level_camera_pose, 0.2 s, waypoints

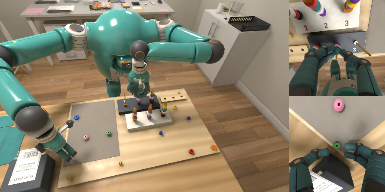R -286 577 215, 0 100 0, 86 0 -51, 33, tips 0 -26 130, 12 24 130, -12 24 131. L -2 512 480, 1 100 -1, -100 1 -7, 11, tips 0 16 146, 12 -12 147, -12 -13 147. Base. Camera 622, 4 74 67, 100 -5 0
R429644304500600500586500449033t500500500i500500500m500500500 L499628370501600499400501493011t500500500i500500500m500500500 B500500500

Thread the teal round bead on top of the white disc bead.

L500628370501600499400501492000t500496499i500503499m500502499
